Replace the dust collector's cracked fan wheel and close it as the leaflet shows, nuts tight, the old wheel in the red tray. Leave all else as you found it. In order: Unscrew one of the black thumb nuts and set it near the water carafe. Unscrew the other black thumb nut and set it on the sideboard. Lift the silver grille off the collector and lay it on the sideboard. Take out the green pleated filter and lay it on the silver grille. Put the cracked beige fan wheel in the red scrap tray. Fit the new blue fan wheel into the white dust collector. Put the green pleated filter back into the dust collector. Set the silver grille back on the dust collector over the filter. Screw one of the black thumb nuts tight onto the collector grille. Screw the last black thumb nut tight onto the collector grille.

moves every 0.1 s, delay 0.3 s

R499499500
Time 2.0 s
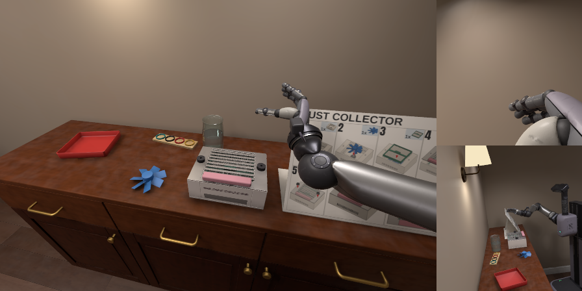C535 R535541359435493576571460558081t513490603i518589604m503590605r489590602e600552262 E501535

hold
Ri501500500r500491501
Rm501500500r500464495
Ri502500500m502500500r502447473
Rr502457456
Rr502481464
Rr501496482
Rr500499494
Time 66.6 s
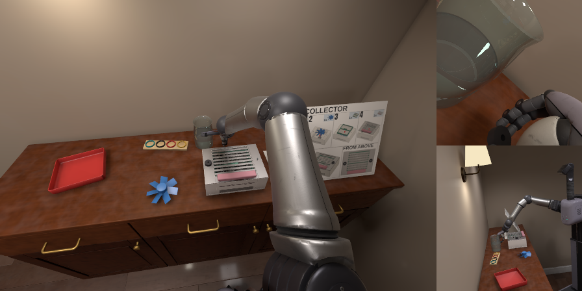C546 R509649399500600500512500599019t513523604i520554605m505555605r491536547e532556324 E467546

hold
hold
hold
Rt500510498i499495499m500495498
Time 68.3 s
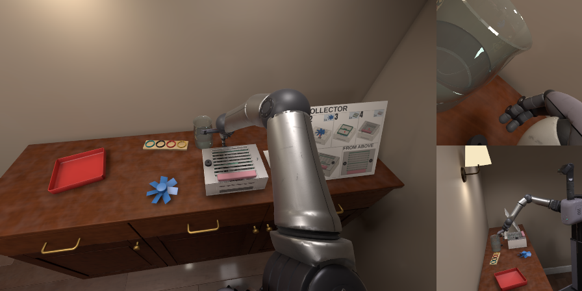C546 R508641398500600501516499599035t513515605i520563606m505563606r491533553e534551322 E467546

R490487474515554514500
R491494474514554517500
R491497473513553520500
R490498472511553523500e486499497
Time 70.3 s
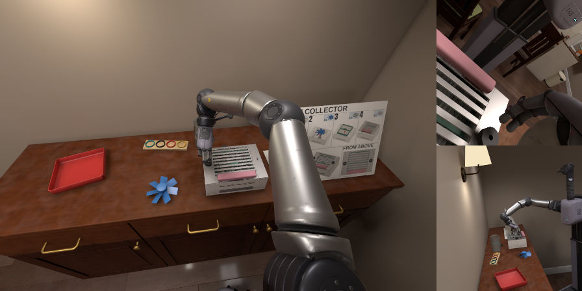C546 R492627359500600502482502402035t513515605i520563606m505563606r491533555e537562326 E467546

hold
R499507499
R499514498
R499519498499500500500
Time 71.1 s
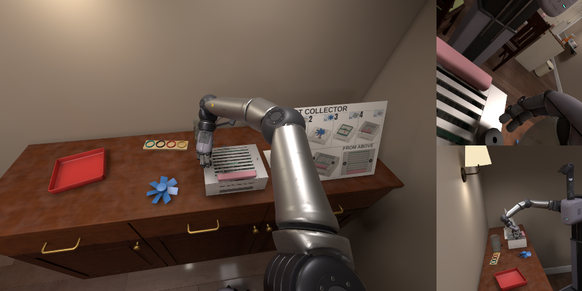C546 R492632358500600500477500403035t513515605i520563606m505563606r491533555e537565326 E467546

hold
hold
hold
R499499499
R499498499
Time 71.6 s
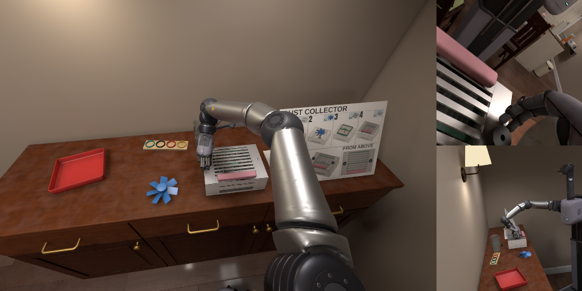C546 R492634358500600500477500403035t513515605i520563606m505563606r491533555e537568327 E467546

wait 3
R500499499501500500500t500505500i500495500m500495500
R500500499t500506500i500494500m500494500
Rt500506500i500494500m500494500
R500500498500499500500t500506500i500494500m500494500
Rt500505500i500494500m500494500
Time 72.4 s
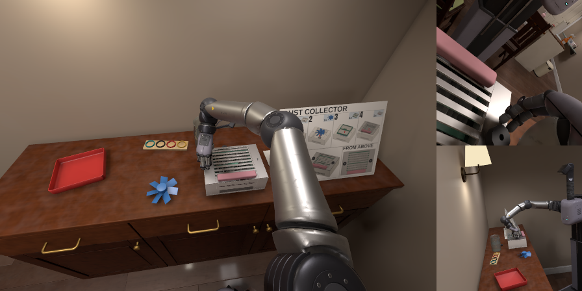C546 R492634358500600500477500403030t513517605i520560606m505560606r491533555e537568327 E467546

Rt500501499i499498499m500499499
R499499499500499500500t500508498i499496499m500497498
R500499499500495500500t501515496i499494498m500494497r500500498
R499499499500475500500t501518494i499491497m500492497
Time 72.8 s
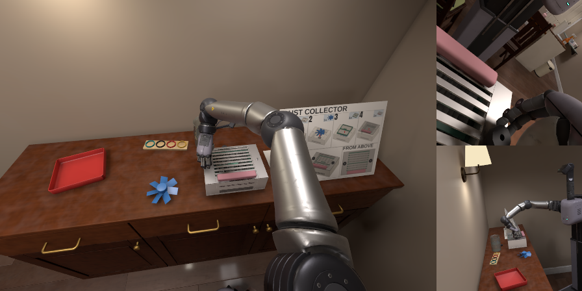C546 R492634358500600500478500402021t513521605i521556606m505555606r491533555e537568327 E467546

R499499499501452500500r500500497
R499499498501436500500t501517495i498491498m500491497
R499499498500430500500r500500498
R500498499500428499500i498490497r500500498
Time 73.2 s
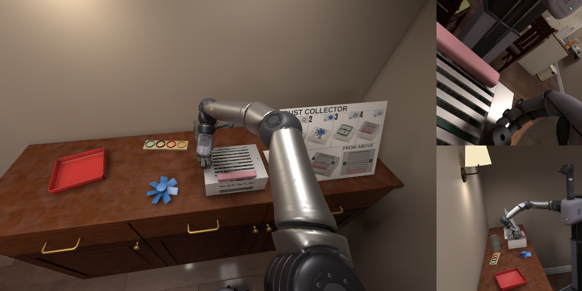C546 R492634358500600500494500400019t513523604i520555605m505555605r491533553e531568327 E467546

R500499499500428499500
R499499499501428499500t499517495r500501498
R499499499500428500500
R499499499500428500500
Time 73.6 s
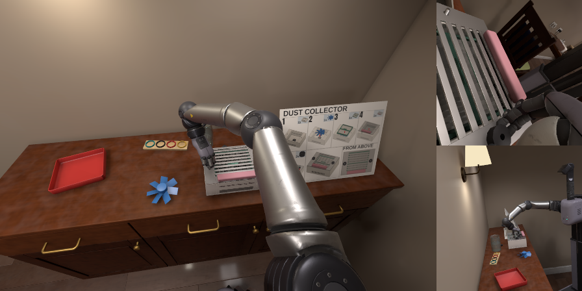C546 R492634358499600500562501421019t514523604i520555606m506555605r491533551e525567326 E467546

R499498500500428500500r500501498
R499499499501428500500
R499499499500428500500
R499499499500429500500
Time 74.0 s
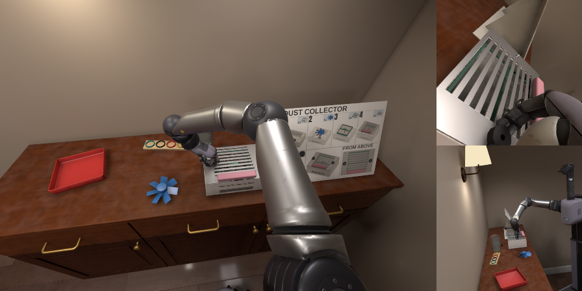C546 R492634359500600500600500507019t514523604i520554605m506555605r491534549e529557325 E467546

R499499499500429500500
R499499498500429500500
R499499498500428500500
R499499498500428500500
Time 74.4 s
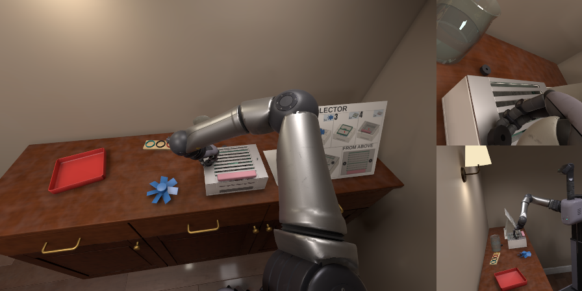C546 R492634359500600500559500581019t513523605i520554605m506555605r491535547e544552322 E467546

R499499498501432500500i499492498r500501499e551515481
R499498498501453501500
R499498499501476501500
R498499499
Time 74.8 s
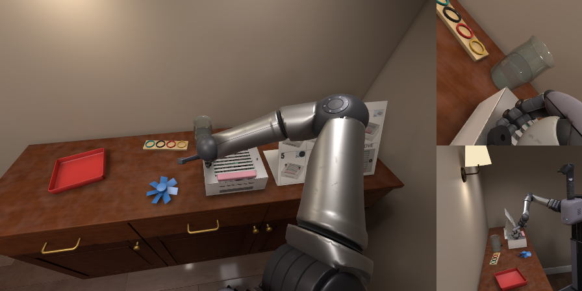C546 R492634358500600499487501599019t513523604i520554605m506555605r491535547e559553318 E467546

hold
hold
R499499499500502500500t501513496i499494498m499493497
R499499499500503500500t500504499i500498499m500497499
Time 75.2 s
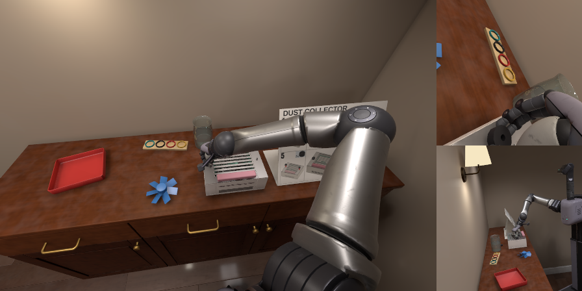C546 R492634358500600500447499585019t513523604i520554605m506555606r491536547e567556314 E467546

R499499499500506500500t500499500i500501500m500501500
R499499499499513500500t500498500i500502500m501502500
R499499499499532499500t501497500i500503500m500503500
R499499500499551499500t501496500i500504500m500504500
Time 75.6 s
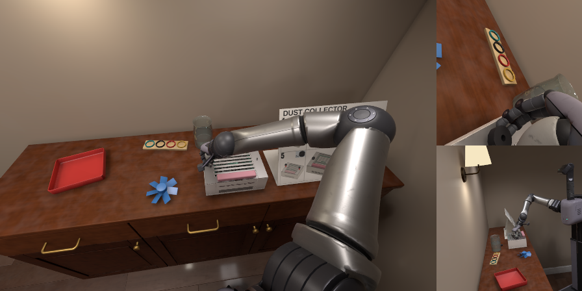C546 R492634358499600501448499585020t512523604i520554605m505556606r491536547e567556314 E467546

R499500500500565499500t500495500i500507500m500506499r500499504
R499499500501570500500m500504499e443492518
R499499499501571500500t500498500i499503500r500500505
R500499499501571500500r500499505
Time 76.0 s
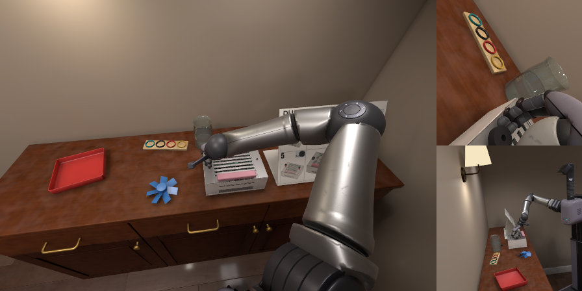C546 R492634358500600499487501599028t513519605i521558605m506560606r491536547e557553319 E467546

R499500498500571499500
R499499498500571499500r500499503
R499499498500571500500m500499500
R499499499500571500500
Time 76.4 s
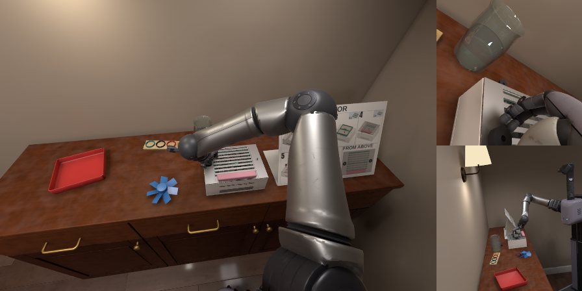C546 R492634359499600500566500575034t512516605i520563605m506563605r491535553e538553323 E467546

R499499499500571500500
R499499498500570500500
R499499498500570500500
R500499498500570500500
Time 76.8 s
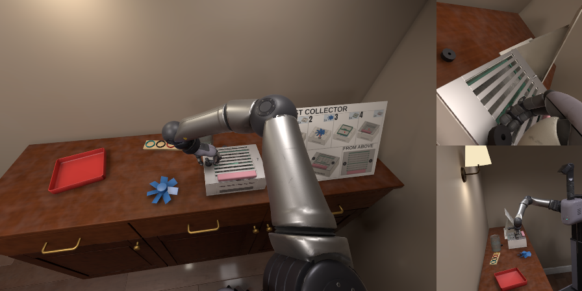C546 R492634359500600500600500509034t512516605i520563605m506563605r491534555e528557325 E467546

R500499499500571500500
R501499499500571500500
R500499499500571501500
R500499499500570501500
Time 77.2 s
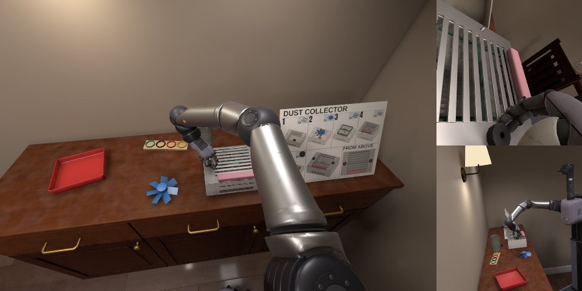C546 R492634358500600500564500423034t512516605i520563605m506562605r491534555e525567326 E467546

R500499499500570501500
R500499498500571500500e562498492
R500499498500571500500
R500498498500571501500
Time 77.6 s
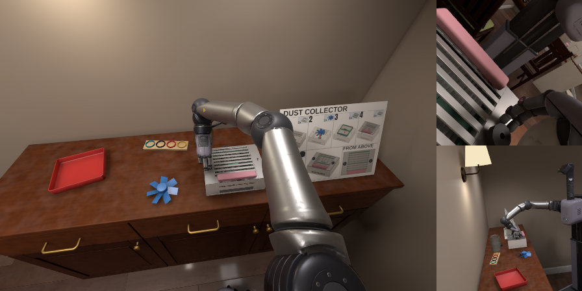C546 R492634358500600501484501401034t512516605i520563605m506562605r491534555e538568327 E467546

R500498498500571501500
R499498498501570501500
R498498498501564502500
R497498497501557502500
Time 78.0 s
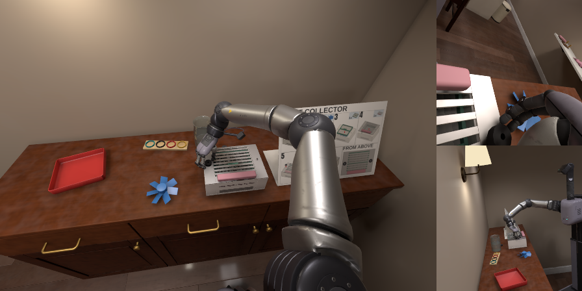C546 R492634359501600500415501448034t512516605i520563605m506562605r491534555e560566321 E467546

R497498497500547502500e502466488
R498498498500530502500
R499498499500515501500
hold
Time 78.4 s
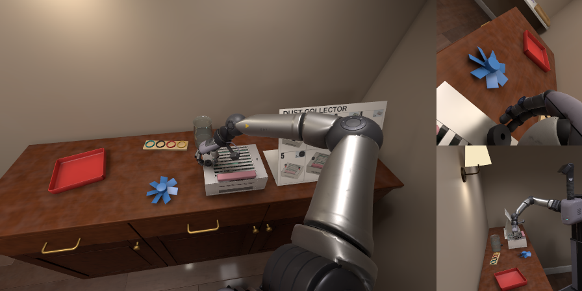C546 R492634359501600501402501521034t512516605i520563605m506562605r491534555e568559315 E467546

R500500500
hold
Rt500505500i500495500m500496500
R499499499500499500500
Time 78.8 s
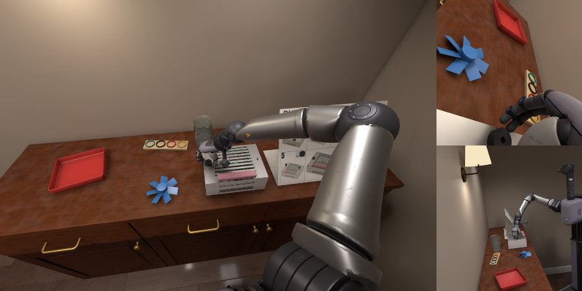C546 R492634358500600501408500540034t512516605i520563605m506562605r491534555e567553314 E467546

Rt500505500i500495500m500496500e498499501
R500500500499499500500t500505500i500495500m500496500
Rt500499500i500495500m500496500e496496501
R499500499500499500500t500499500i500495500m500496500
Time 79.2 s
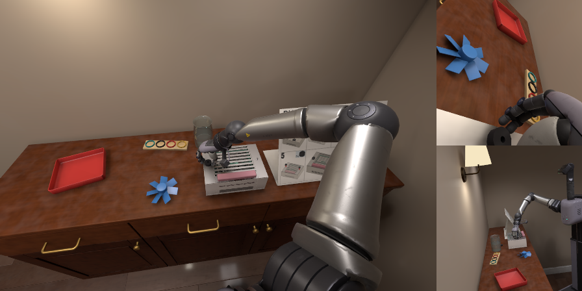C546 R492634358500600500408500540028t513519605i520559605m506559605r491534555e567554314 E467546

Ri500499500m500495501
Rt500508498i500498499m500499499e498497500
R500500499500493499500t501515496i499495498m499497498r500500498
R500500499500475499500t501517496i499494498m499496497
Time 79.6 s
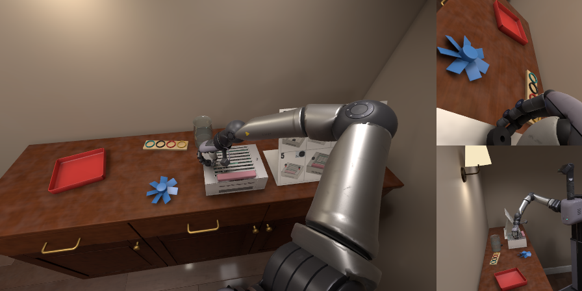C546 R492634359500600500408500538023t513519605i520554606m506555605r491534555e566553314 E467546

R500499499500457499500t501513497r500500498
R501499500500442500500t501514497r500500498
R500499500499434501500t500514496i499493498m500494498r500500498
R499499500499429501500t499515496i499491498m500493498r500500498
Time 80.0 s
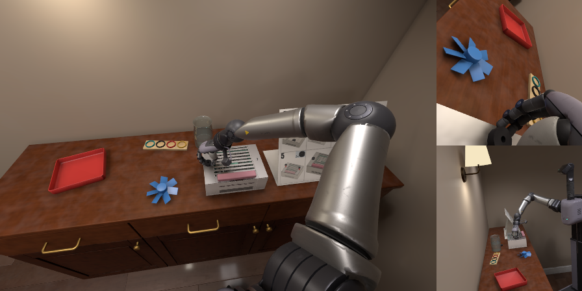C546 R491634359501600500403501523020t513522604i520553605m505555604r491534553e567560316 E467546

R498499500499427501500i499490497m500492497r500500498
R498499500500427501500r500500498
R498499499500427501500r500501498
R498499499500428500500
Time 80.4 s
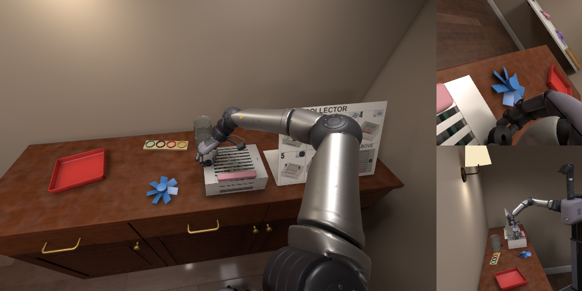C546 R492634359501600500415501447019t515524604i520554606m504555605r491534551e554566323 E467546

R498499499500428499500t498515495i498491497r500501498
R498499499500428499500
R498499499500428499500
R498499499500427499500
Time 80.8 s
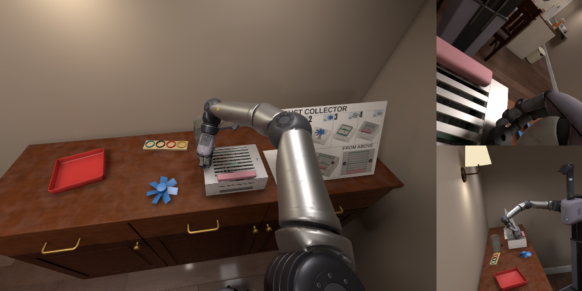C546 R492634358499600500475500403019t515523604i520554605m504555605r491535549e538569327 E467546

R498498499501427499500e486481496
R498498499501427499500t497515495r500501499
R498498499501428500500
R498498499500427500500
